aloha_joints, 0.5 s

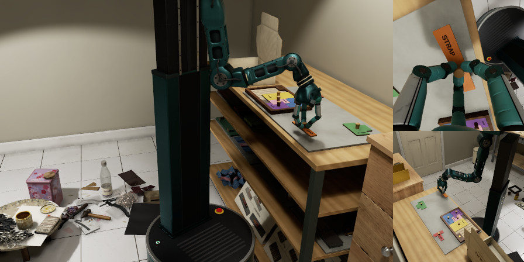R joints -41 0 112 -16 -75 -157, 369 213 62, 0 1 -100, -96 -29 0, 8, tips 0 -12 152, 11 6 152, -11 6 152. Torso joints 773. Base. Camera 1185 -946 675, -71 56 -42, 62 79 -1
[-0.713, 0.006, 1.952, -0.273, -1.311, -2.735, 0.06, 0.000, -0.012, 0.152, 0.011, 0.006, 0.152, -0.011, 0.006, 0.152, 0.773, 0.000, 0.000, 0.000]

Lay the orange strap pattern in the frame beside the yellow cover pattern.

[-0.779, -0.005, 2.027, -0.309, -1.389, -2.695, 0.00, 0.000, 0.001, 0.144, -0.006, -0.004, 0.140, 0.006, -0.004, 0.141, 0.773, 0.000, 0.000, 0.000]
